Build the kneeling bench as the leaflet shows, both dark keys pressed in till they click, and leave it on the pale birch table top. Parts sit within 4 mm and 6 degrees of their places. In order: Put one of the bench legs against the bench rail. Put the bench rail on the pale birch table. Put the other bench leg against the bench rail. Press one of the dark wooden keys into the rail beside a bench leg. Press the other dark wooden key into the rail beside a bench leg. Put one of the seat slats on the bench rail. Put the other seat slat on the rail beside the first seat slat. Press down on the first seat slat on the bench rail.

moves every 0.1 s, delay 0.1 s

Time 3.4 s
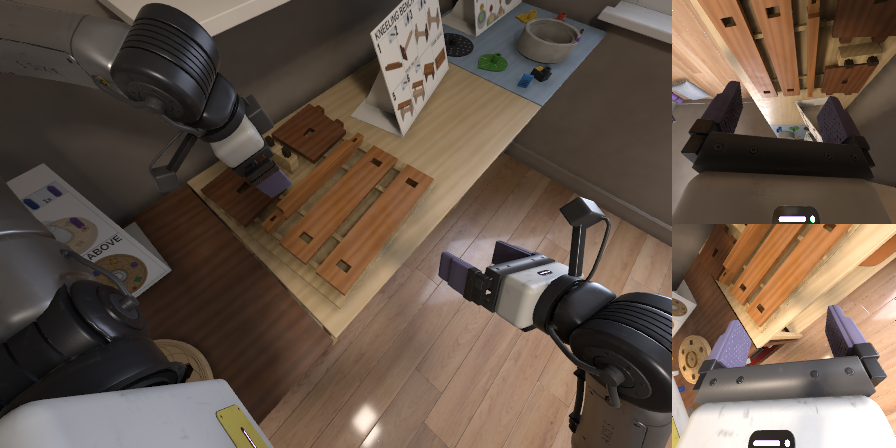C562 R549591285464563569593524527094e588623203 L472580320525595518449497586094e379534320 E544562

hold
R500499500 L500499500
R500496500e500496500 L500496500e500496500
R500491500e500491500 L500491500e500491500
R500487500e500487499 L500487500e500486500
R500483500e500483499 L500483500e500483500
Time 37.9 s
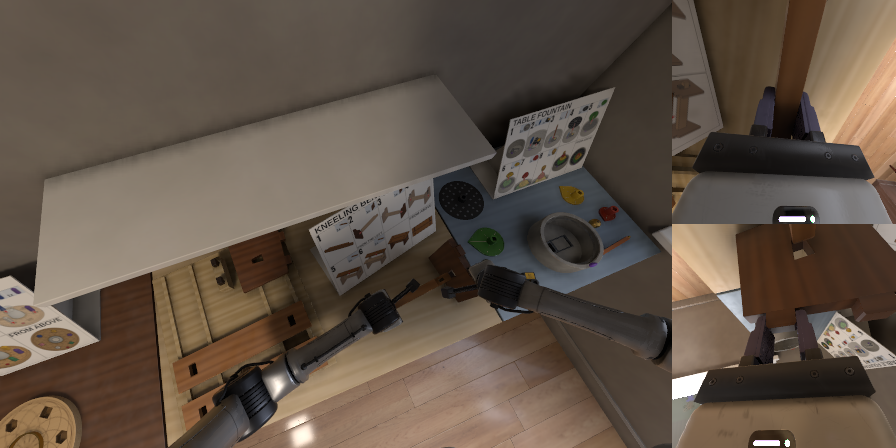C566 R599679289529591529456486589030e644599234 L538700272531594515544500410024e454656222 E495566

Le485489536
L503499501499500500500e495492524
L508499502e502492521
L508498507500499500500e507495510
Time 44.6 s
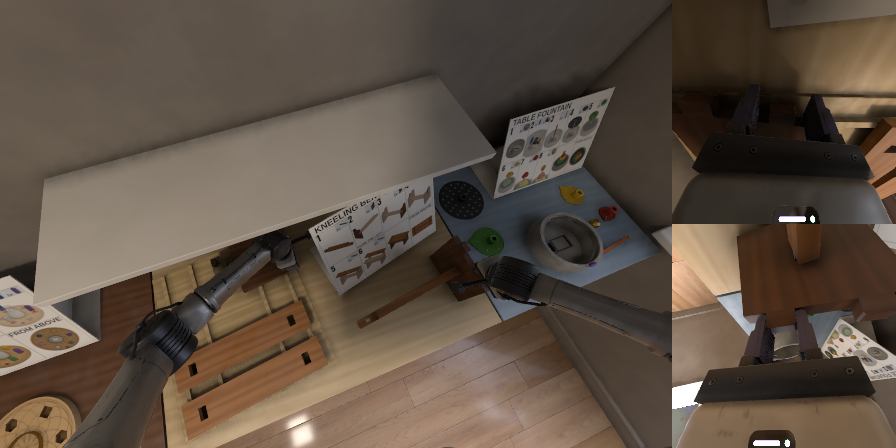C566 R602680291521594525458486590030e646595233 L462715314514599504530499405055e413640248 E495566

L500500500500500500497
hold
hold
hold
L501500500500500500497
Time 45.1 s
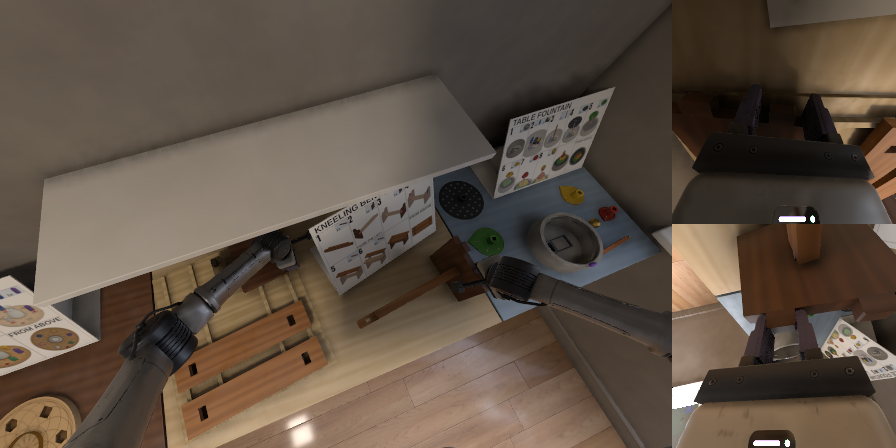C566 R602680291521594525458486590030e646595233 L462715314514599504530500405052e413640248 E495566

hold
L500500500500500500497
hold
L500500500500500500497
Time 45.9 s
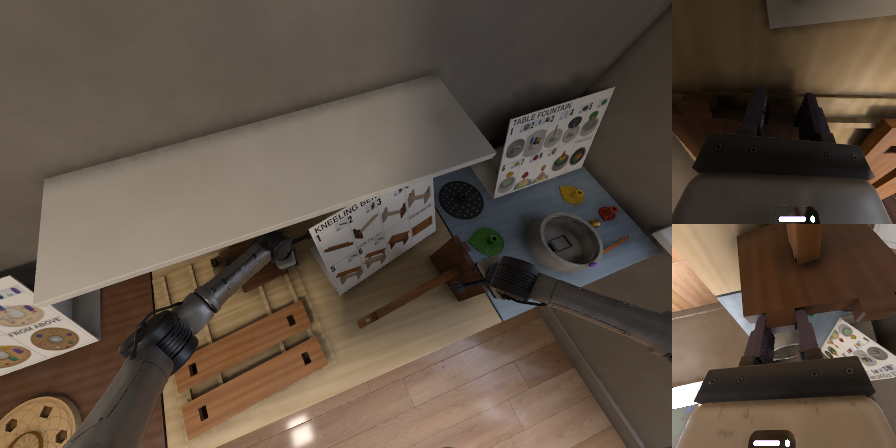C566 R602680291521594525458486590030e646595233 L462715313514599504530500405040e414640248 E495566

hold
L500500500500500500497
hold
L500500500500500500497
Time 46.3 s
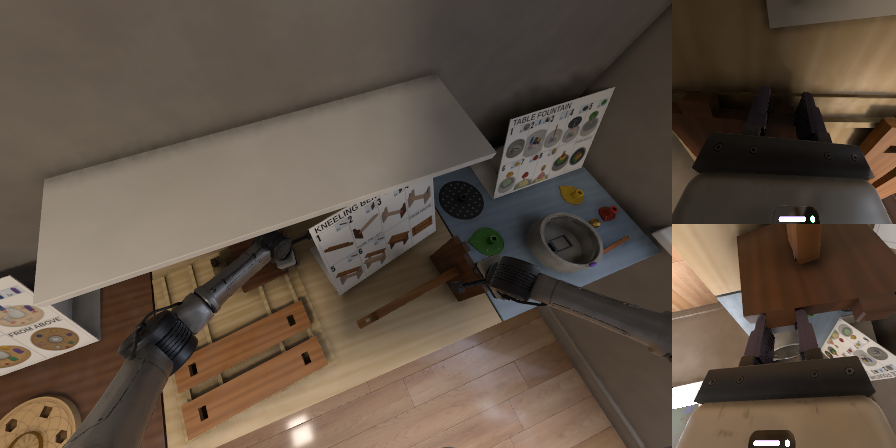C566 R602680291521594525458486590030e646595233 L462715313514599504530500405034e413640248 E495566

hold
L500500500500500500497
hold
L500499500
L498490499501499502500
L495480498502499504500
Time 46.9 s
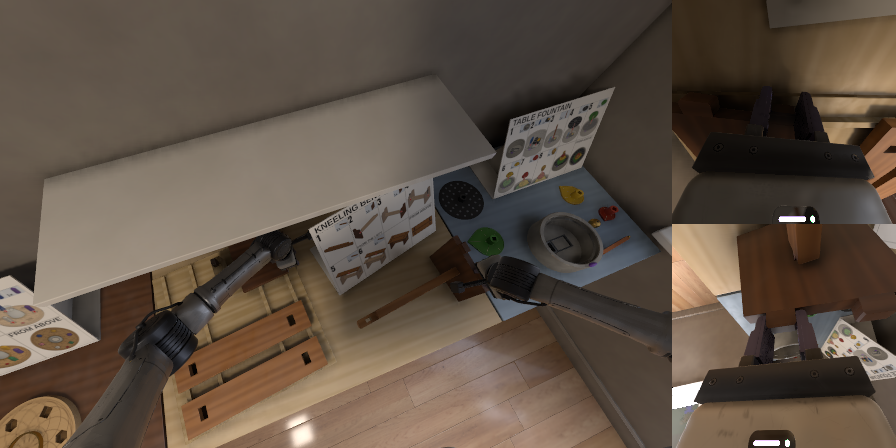C566 R602680291521594525458486590030e646595233 L462715313513599504530500405030e413640248 E495566

L492473497502499505500
L490470496502499506500
L488468495502499506500
L486470494501498505500
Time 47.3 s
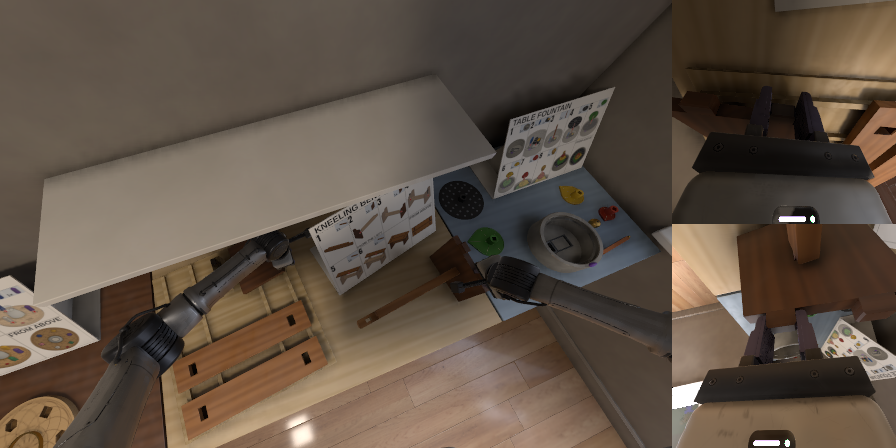C566 R602680291521594525458486590030e646595233 L459704312506600507532505405030e407638247 E495566

L483472493501498505500
L481473492501498505500e478489497
L479475490501498504500e477488495
L477478489501498503500
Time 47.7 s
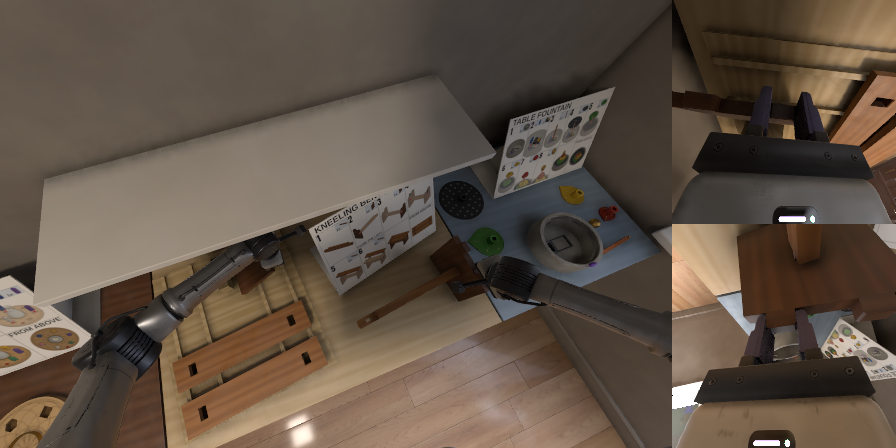C566 R602680291521594525458486590030e646595233 L452691309499600509534509406030e397634245 E495566

L475481488501497503500
L475484489501497502500
L478488490501498501500
L482491492
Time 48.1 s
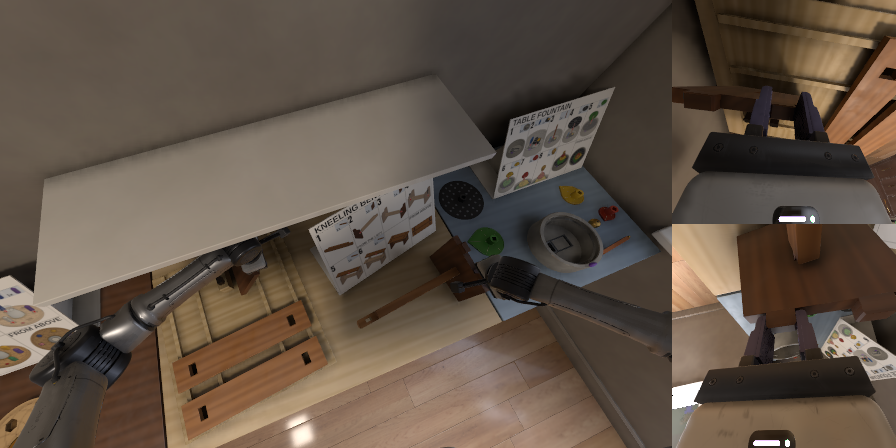C566 R602680291521594525458486590030e646595233 L442683304495599511537512408030e387629240 E495566

L490495496501499500500
hold
L500500500500500501500
hold
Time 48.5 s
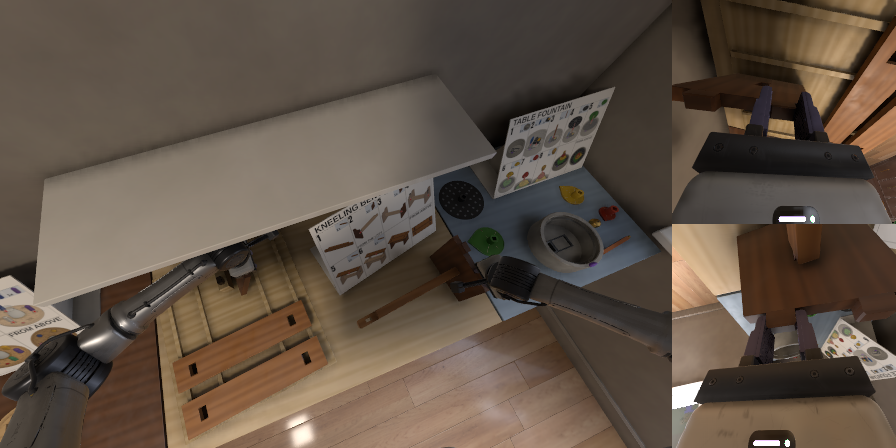C566 R602680291521594525458486590030e646595233 L437680301495599512539513409030e383627237 E495566

L500500500500500500490
L500500501500500500490
L500500501500500500490
hold
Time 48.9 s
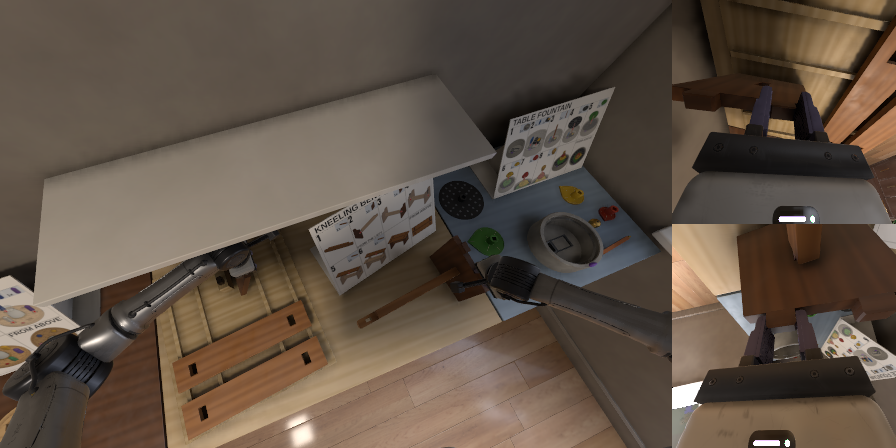C566 R602680291521594525458486590030e646595233 L437680302495599512539513409030e383627237 E495566

L500499499
L503496491503500501500
L507493482507500503500
L510490473510500505500
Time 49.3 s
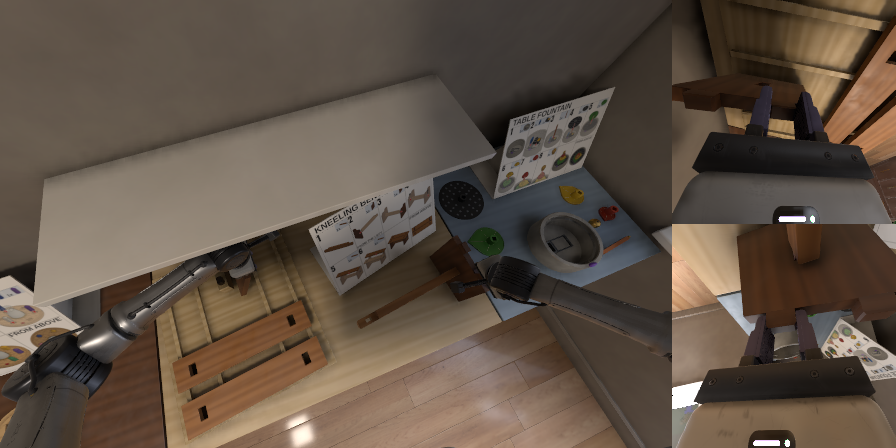C566 R602680291521594525458486590030e646595233 L438680300494599514539515409030e382627236 E495566

L512487468512500505500
L513481466512500505500
L514476469511500504500
L523477475507500501500
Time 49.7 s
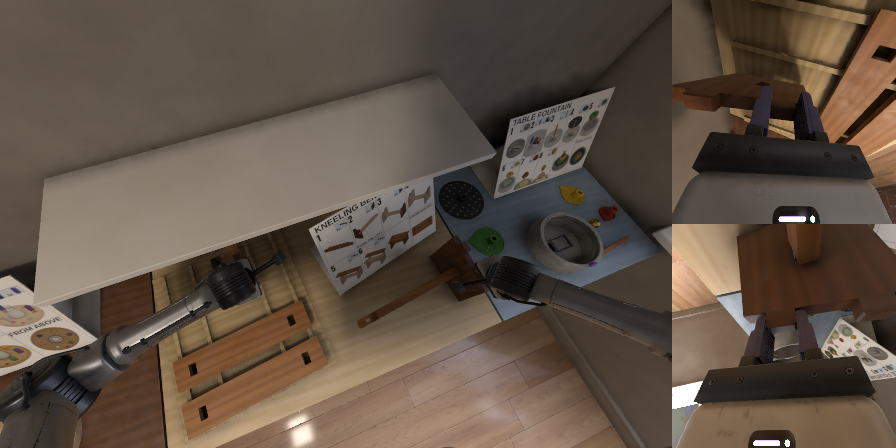C566 R602680291521594525458486590030e646595233 L443674287487594530537533413030e380629229 E495566

L534482480502501497500
L544489483499501495500
L548494483499501493500
L550497482498501492500
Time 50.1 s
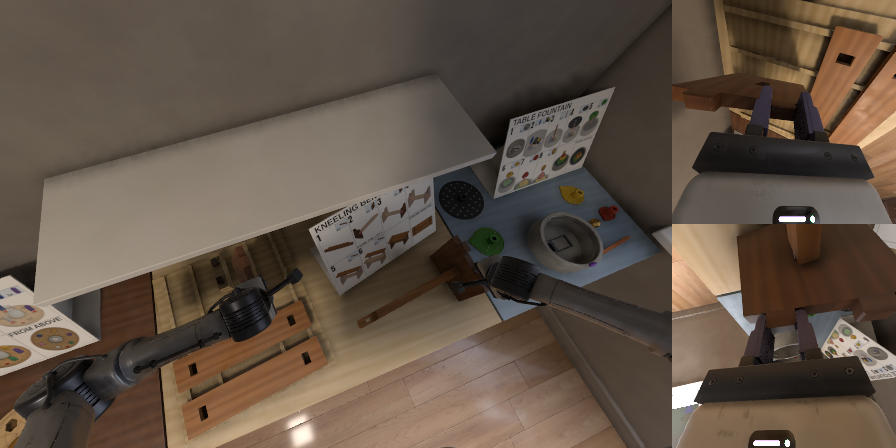C566 R602680291521594525458486590030e646595233 L456666277490593535538536415030e386635229 E495566

L549498481498501491500
L549499481498501490500
L549501480498502490500
L549505479498502490500
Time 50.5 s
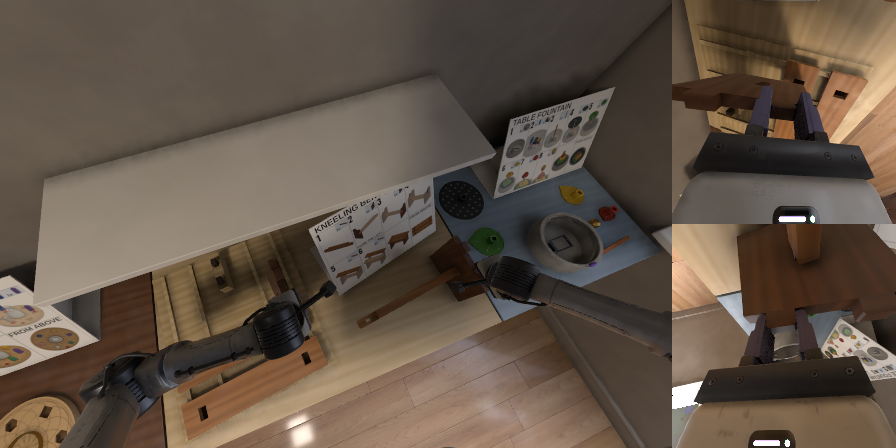C566 R602680291521594525458486590030e646595233 L478665268504595532542527413030e401644229 E495566

L547508478499501491500e531515493
L545511478499501492500e529514492
L544513478499501493500
L542515479499500494500
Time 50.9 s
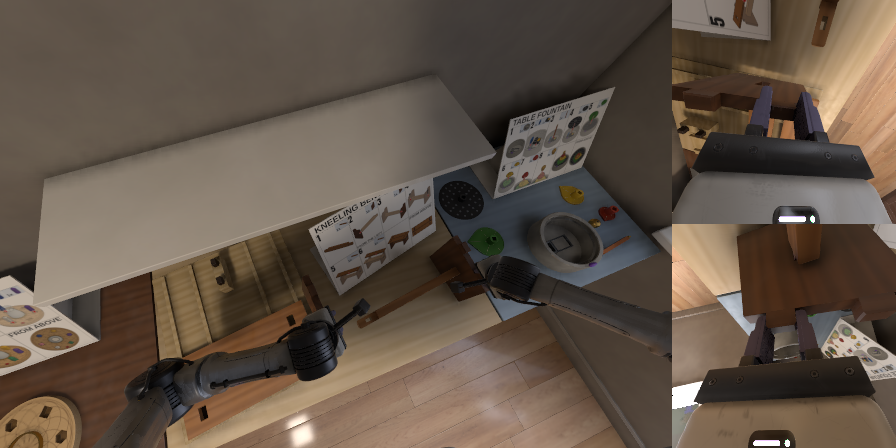C566 R602680291521594525458486590030e646595233 L499669259519594529543519412030e416651226 E495566

L538516480499500495500
L529513484500500497500
L519509489500500498500
L509504494500500499500
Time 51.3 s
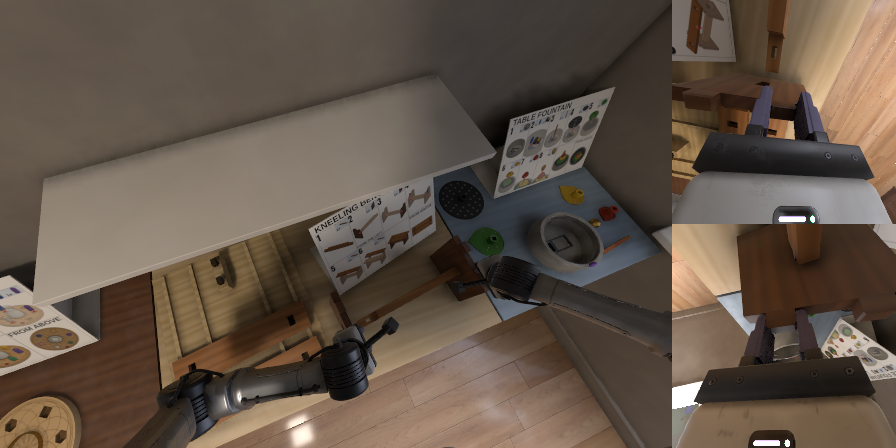C566 R602680291521594525458486590030e646595233 L516676250526592528544514412030e427656220 E495566

hold
L500499501
hold
hold
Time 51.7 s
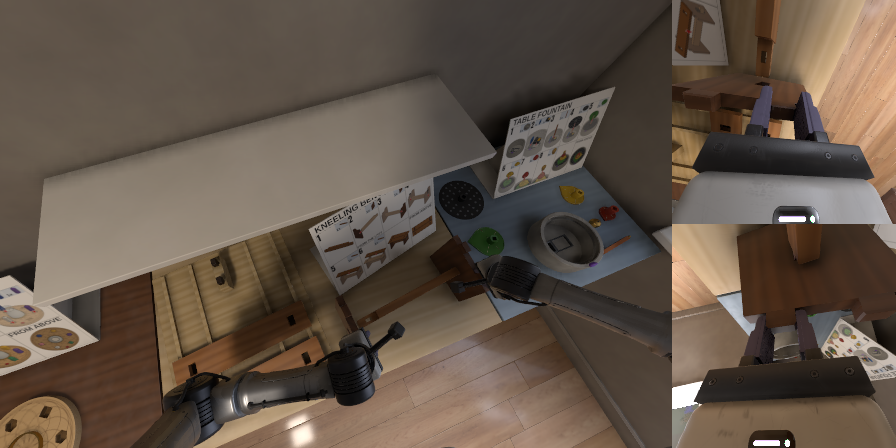C566 R602680291521594525458486590030e646595233 L518677249527592528545513411030e429656219 E495566

L500499500
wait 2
L504500502502500500500
L508501504
L508501504
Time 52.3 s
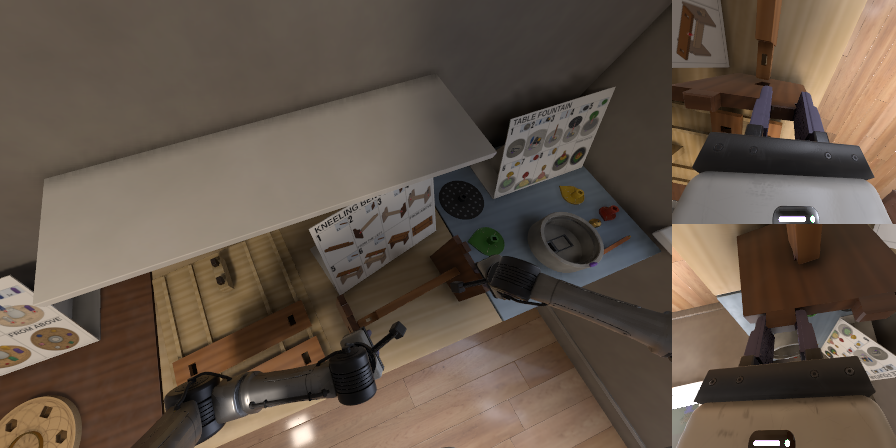C566 R602680291521594525458486590030e646595233 L520677249527592529545515412030e429656219 E495566

L506500503
L505499503
L505499503
hold
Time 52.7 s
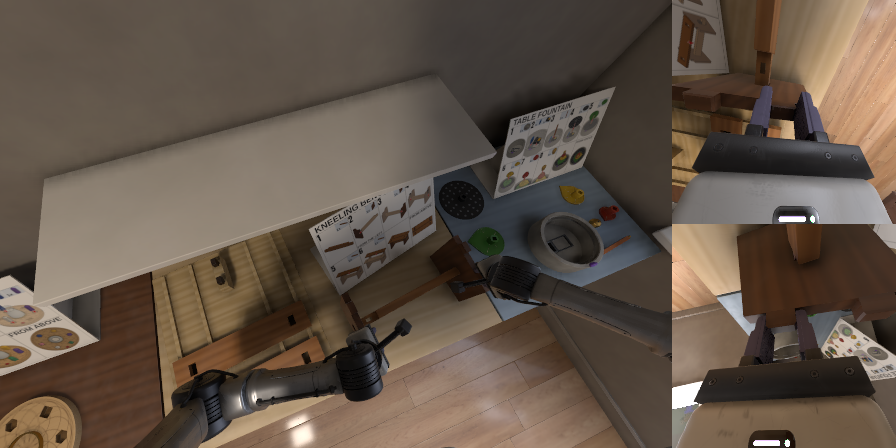C566 R602680291521594525458486590030e646595233 L522678251527592529545514412030e432656221 E495566

hold
L500499500
hold
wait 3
L504498502501501501500
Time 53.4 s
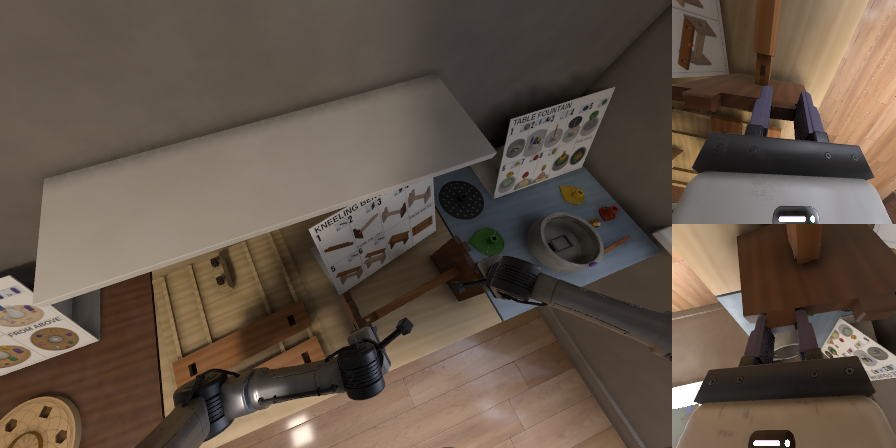C566 R602680291521594525458486590030e646595233 L523678251527592529545514412030e433656221 E495566

L509497504
L513498506
L514499507
L514499508
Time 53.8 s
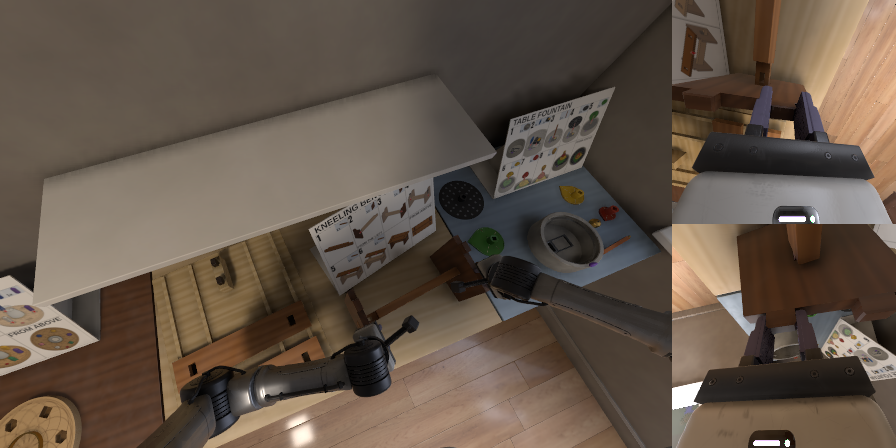C566 R602680291521595525458486590030e646595233 L526677253527592529544515411030e437656222 E495566

L514499508
L512499506
L509499504
R498501499501500499500 L505500502
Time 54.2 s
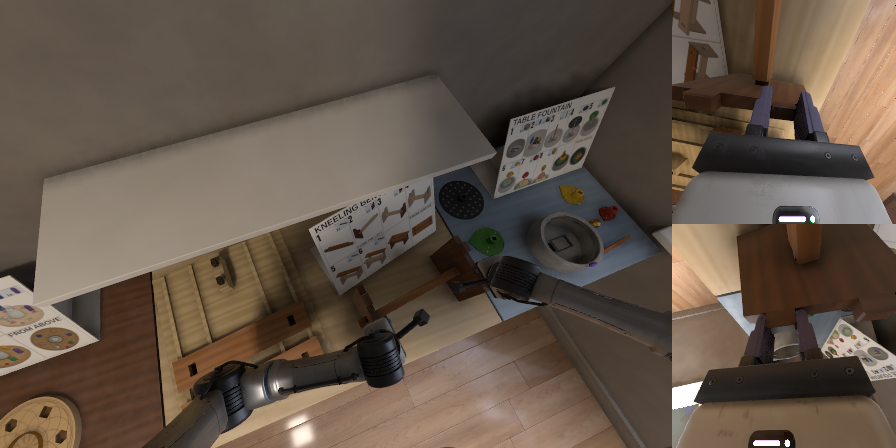C566 R602680291521595525458486590030e646595233 L532677256527592529544515411030e443656225 E495566

R496500498502500497500 L501501501
R495500498502500496500 L498501499501500499500
R495500498502500497500 L498501499
R495500498502500497500 L499501500
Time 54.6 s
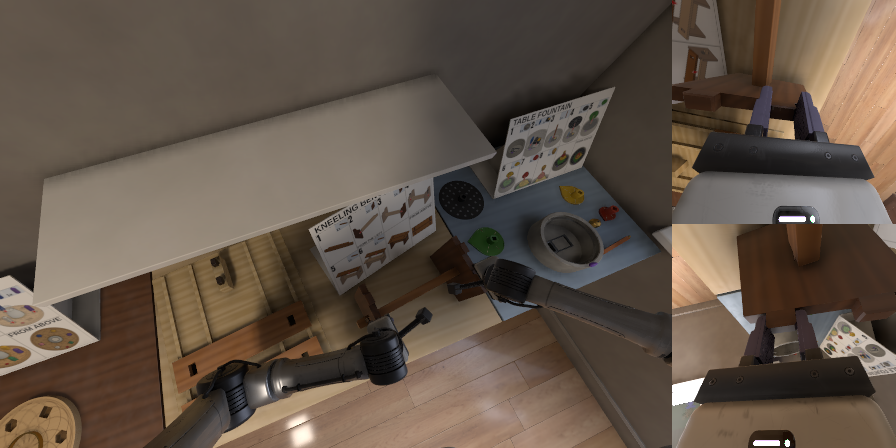C566 R601679290525593527458486589030e645597233 L533678256528592529544515411030e444656225 E495566

R496500498 L500500500501500500500
R498500499501500499500
hold
L500500500
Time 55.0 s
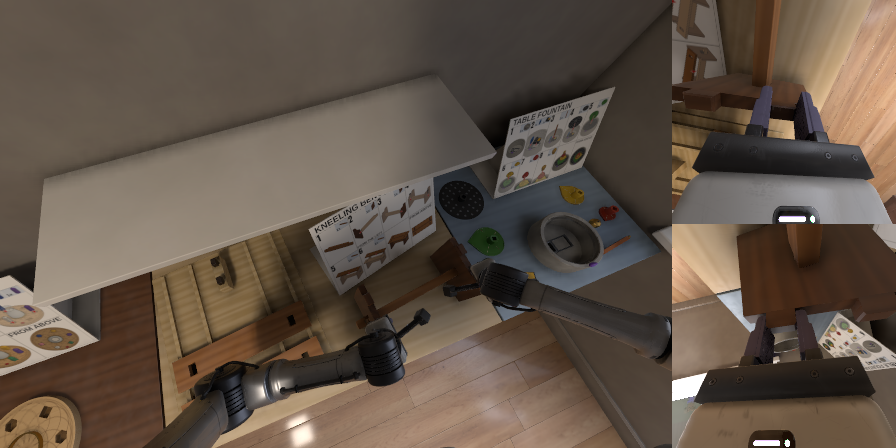C566 R599679290529592528457486589030e644599234 L533679256528591529544515411030e443656224 E495566

hold
R500499500
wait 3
R500500500500500500512 L501500500500500500512
hold
hold
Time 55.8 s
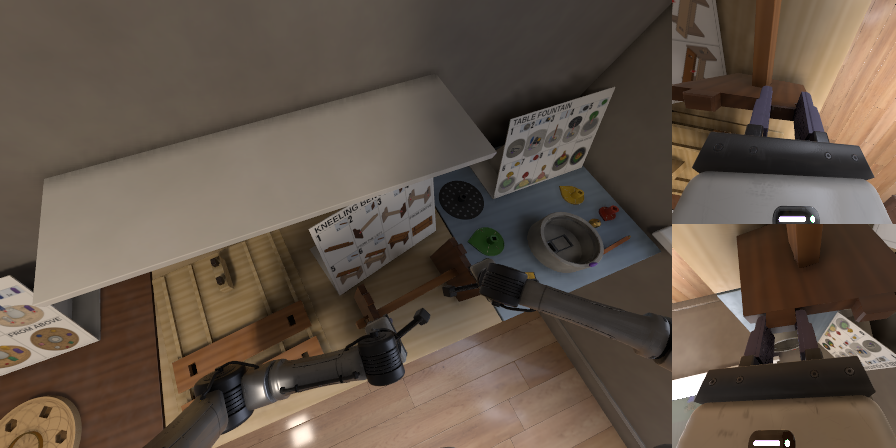C566 R599679290529591528457486589030e644599234 L533679256528591529544515411030e443656224 E495566

L500500500
hold
hold
R500499500
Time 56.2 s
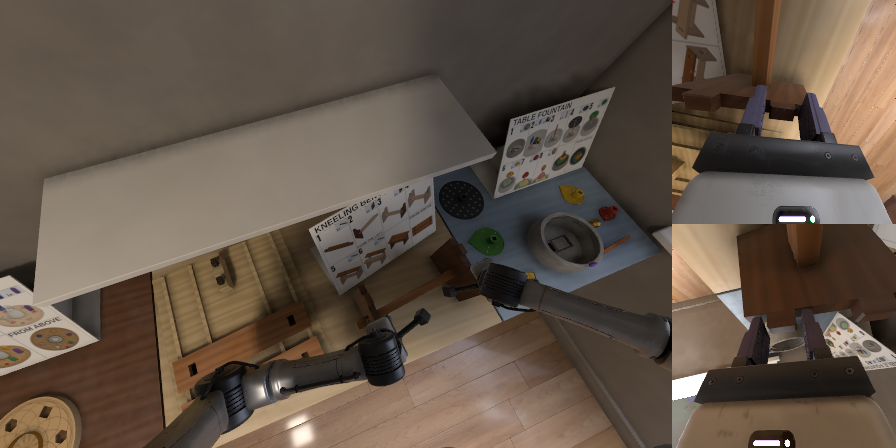C566 R599679290529592528457486589042e644599234 L533679256528591529544515411042e443656224 E495566

R497491497 L497492497
R493482494 L494481493
R486477494500505503500 L493477492
R478478495502513507500 L493479493
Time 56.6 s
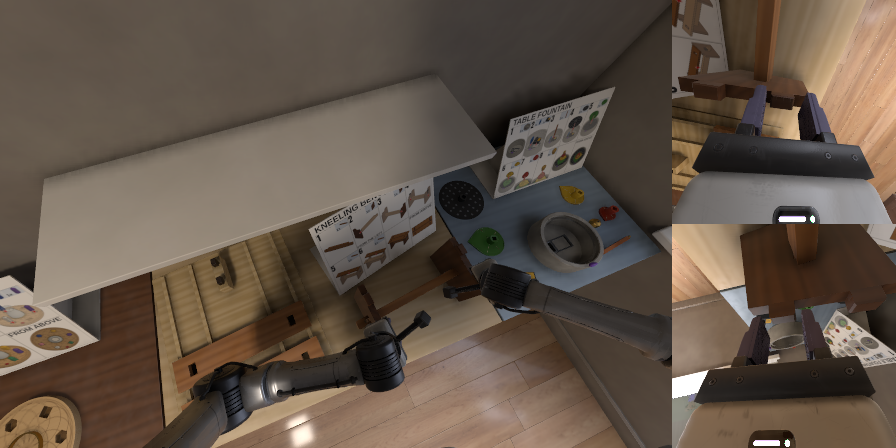C566 R597674288529592528458486590042e645597234 L531673254528591529544515411042e442656224 E495566

R471484498503522512500 L495486496
R466492501503529516500
R464496503502533517500
R463497504501534516500
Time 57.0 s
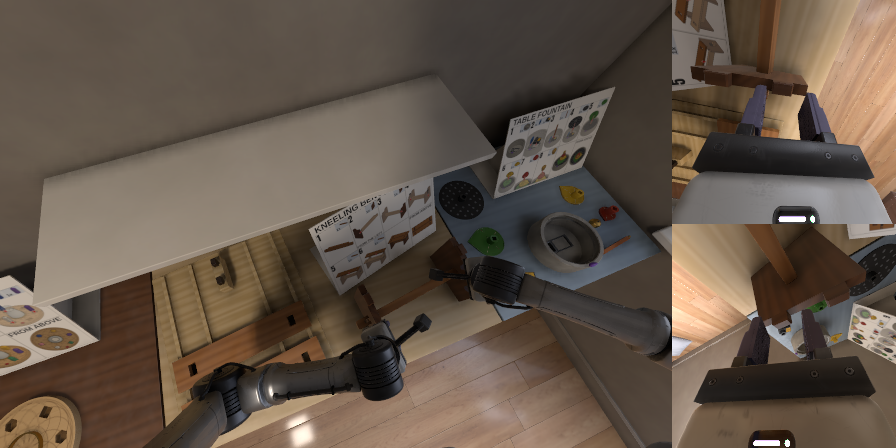C566 R584668288519595523497477597042e643600236 L530669253528591529544515411042e442656224 E495566

R463496504500534515500
R463496503500534515500
R464496503499535514500
R464496503497535513500
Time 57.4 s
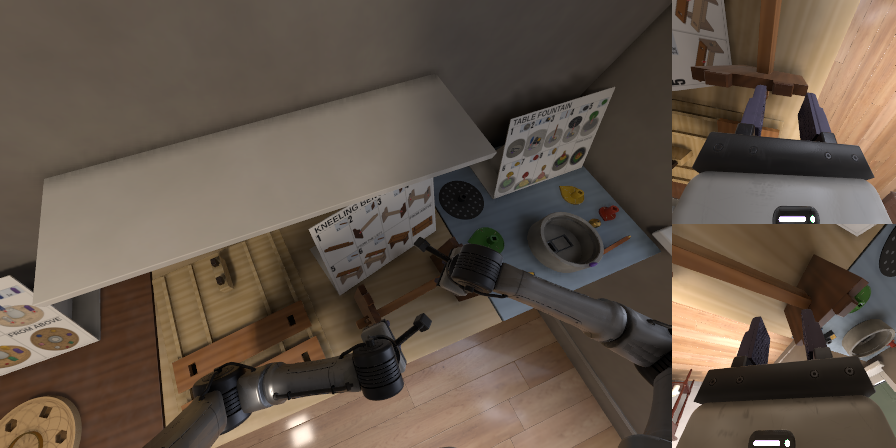C566 R568666289507598516551482584042e636612240 L530669253528591529544515411042e442656224 E495566

R463496504496535513500
R463496503495535513500
R464496503493535512500
R464495503492535511500
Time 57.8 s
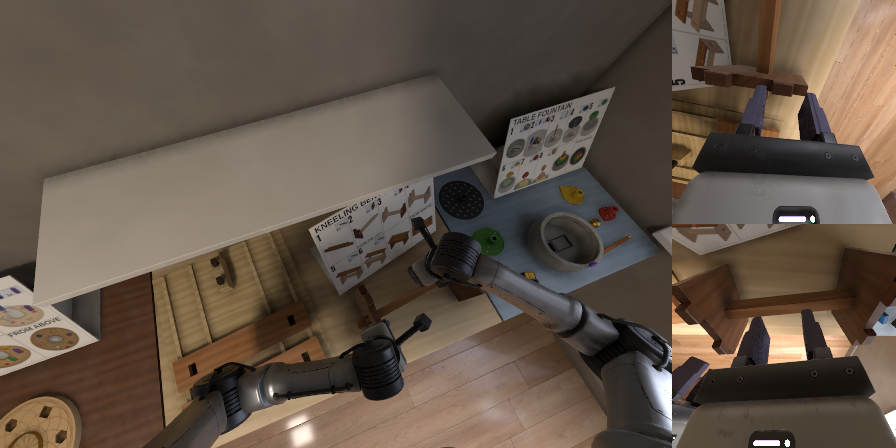C566 R551664291494599509589501546042e624625243 L530669253528591529544515411042e442656224 E495566

R463495503492535510500
R464496503491535509500
R464496503489534508500e467519507
R466495504489533508500e473511511
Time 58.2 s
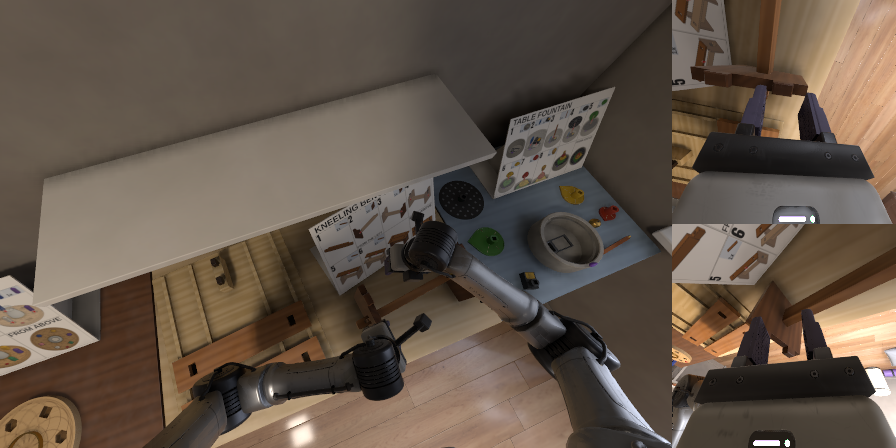C566 R535662292482598501598518493042e609637245 L530669253528591529544515411042e442656224 E495566

R472495504491526506500e478509508
R480497501492519504500e485506506
R489499500495511502500e494501504
Re499500502
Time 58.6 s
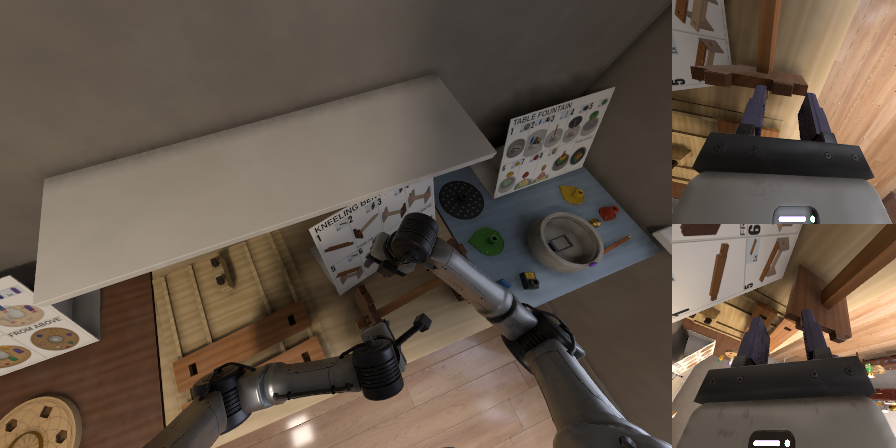C566 R524661293474596496587522456042e599641249 L530669253528591529544515411042e442656224 E495566

hold
hold
hold
B499505500
B496514500
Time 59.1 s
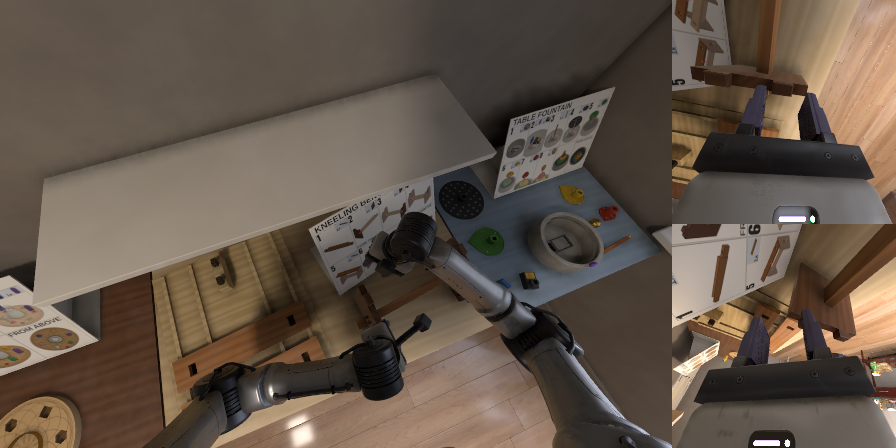C566 R524661293474596496586522455042e599641249 L530669253528591529544515411042e442656224 E495566

B492526500
B490537499
B487546499
B485553499
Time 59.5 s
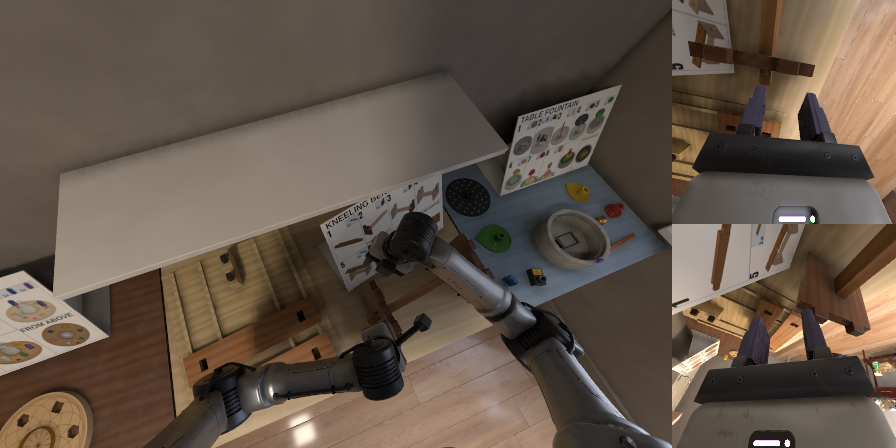C566 R524661293474596496587522455042e599641249 L530669253528591529544515411042e442656224 E495566

B484558499
B483561499
B483561499
B483559499
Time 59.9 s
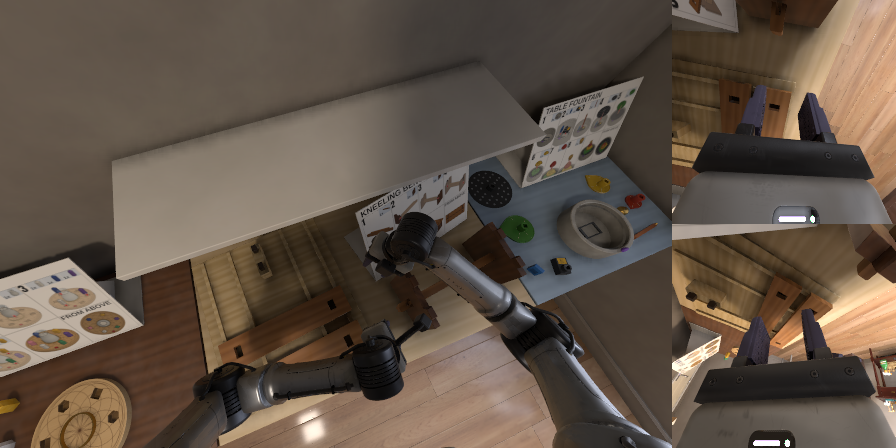C566 R524661293474596496587522455042e599641249 L530669253528591529544515411042e442656224 E495566

B484554499
B487548500
B489540500
B491530499
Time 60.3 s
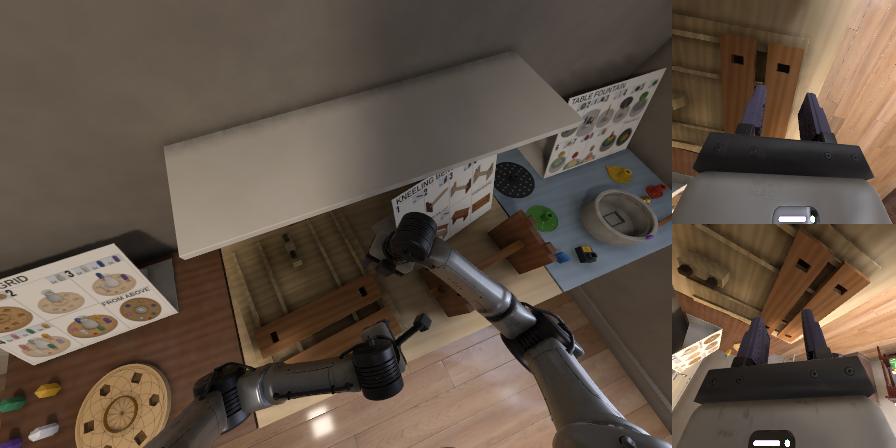C566 R524661293474596496587522455042e599641249 L530669252528591529544515411042e442656224 E495566

B495518499
R502499501 B498507500
hold
hold
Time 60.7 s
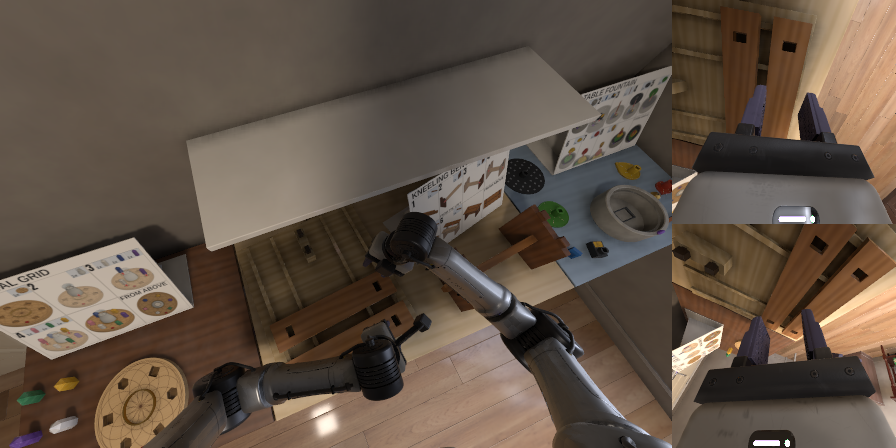C566 R524661293474596496586522455042e599641249 L529669253528591529544515411042e442656224 E495566

hold
hold
hold
hold
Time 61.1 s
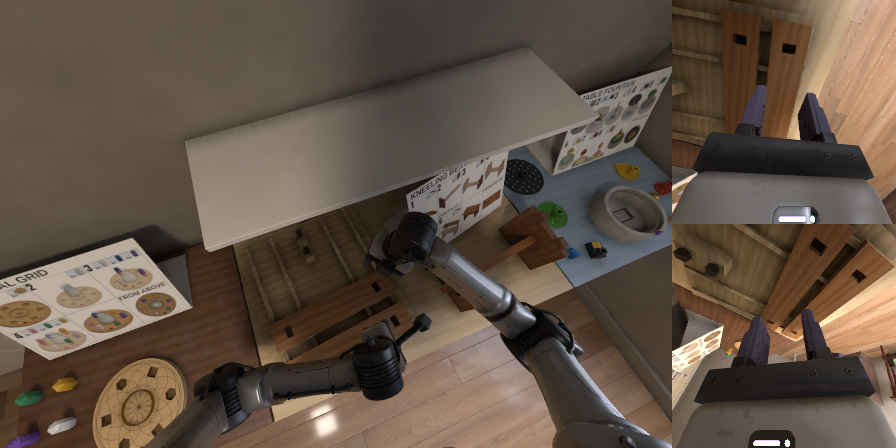C566 R524660293474596496587522455042e599641249 L530669253528591529544515411042e442656224 E495566

L493502509
L484505519499500500500
L475507529498500500500
L471508535498500499500
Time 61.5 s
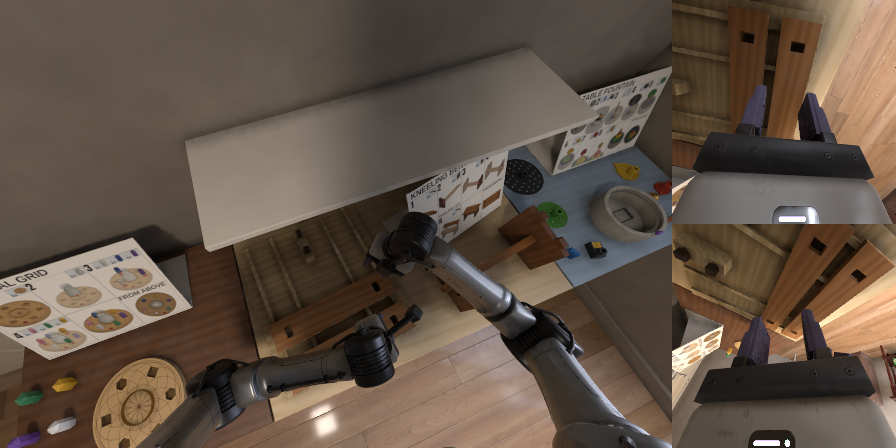C566 R524661293474596496587522455042e599641249 L525670258528592528544514411042e439656226 E495566

L469509539498500499500
L467510539498500499500
L467510540498500499500
L467510540
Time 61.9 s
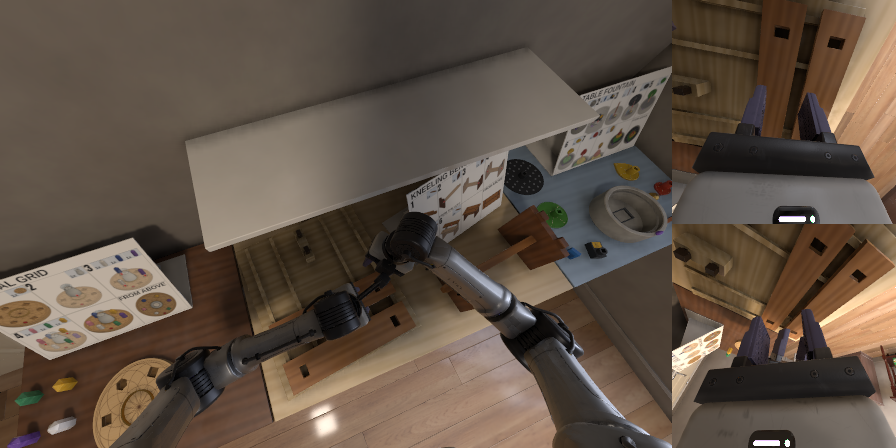C566 R524660293474596496587522455042e599641249 L511674275530592525544510411042e427652231 E495566

L467509540498500500500
L467510539498500499500
L467510540498500499500
L467509539498500500500
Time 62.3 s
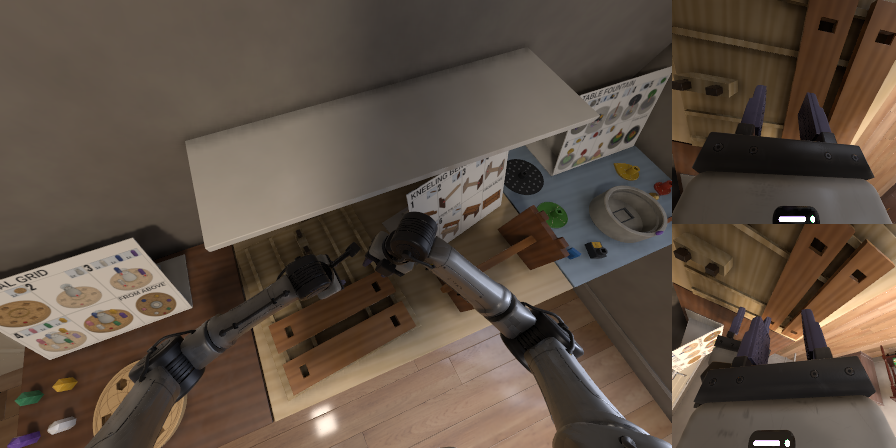C566 R524660293474596496587522455042e599641249 L497679293531593522544507410042e416648237 E495566

L467509540498500500500
L467510540498500499500
L467510540498500499500
L468509538498500499500
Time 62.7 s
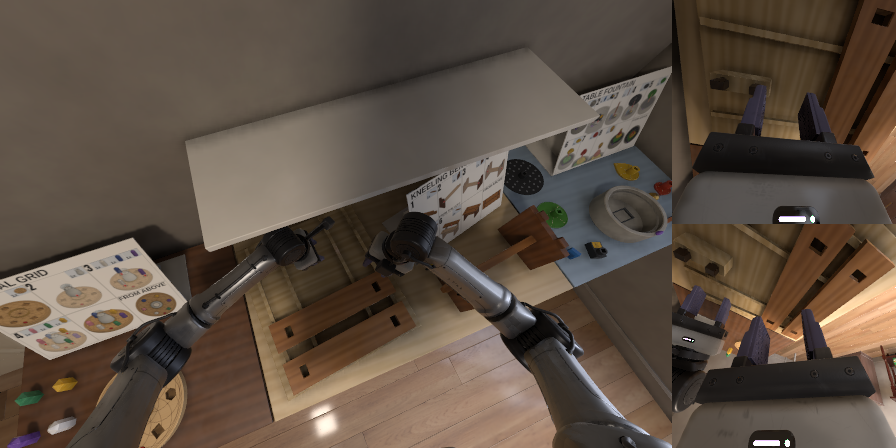C566 R524661293474596496587522455042e599641249 L482683311532593519544503410042e410642243 E495566

L469509538
L471509535498499500500
L477506528
L484504520
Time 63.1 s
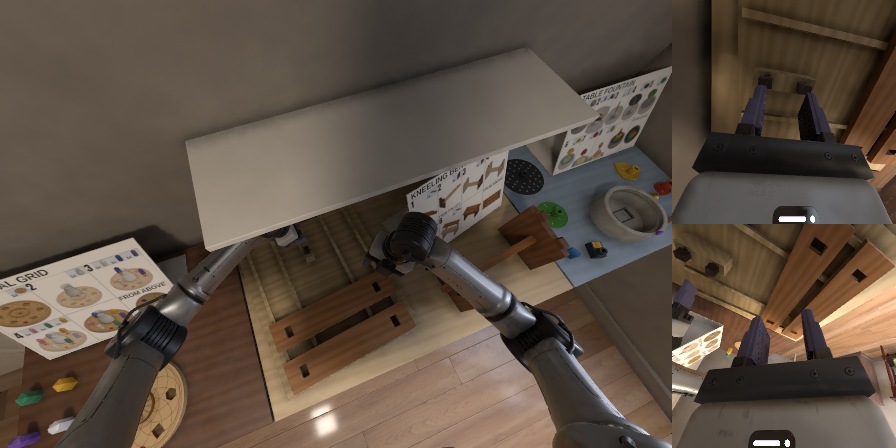C566 R524661293474596496587522455042e599641249 L469687327532593516544500410042e409637251 E495566

L492503509500500500500
L498501502
hold
hold
hold
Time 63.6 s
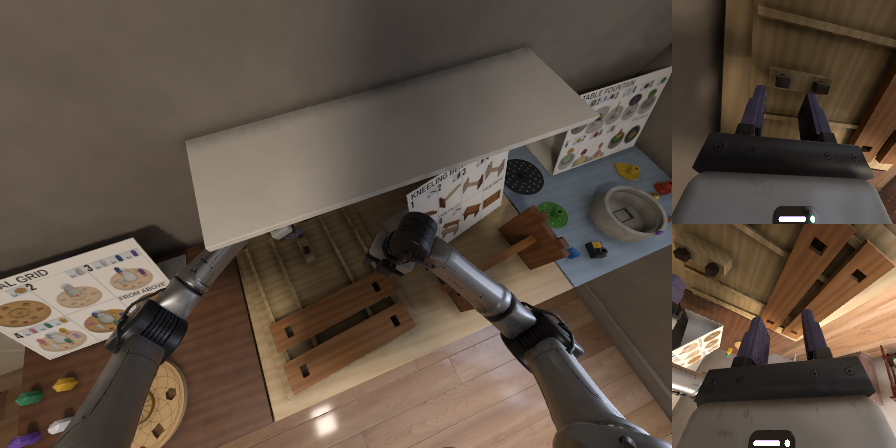C566 R524660293474596496587522455042e599641249 L466688331532593516544500410042e410635253 E495566

L500500500
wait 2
L500511500
L499522500
L500528500
L500528500
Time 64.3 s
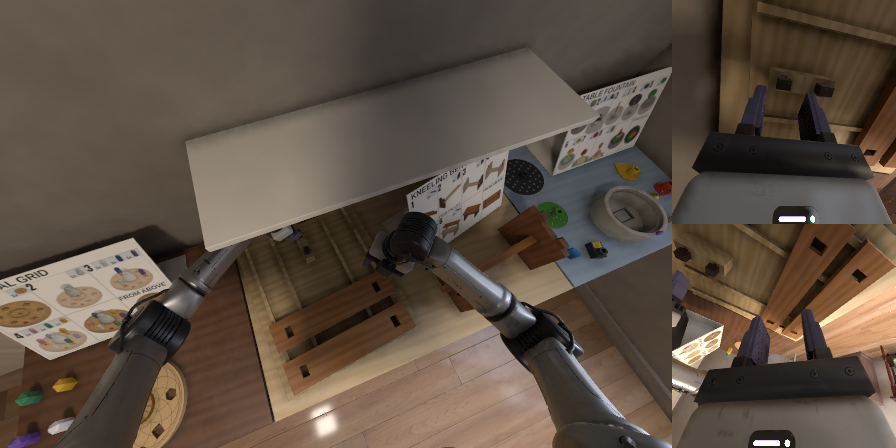C566 R524661293474596496587522455042e599641249 L466693331532593516544500410042e411636253 E495566

L500523500
L500516499
L500508500
L500502500
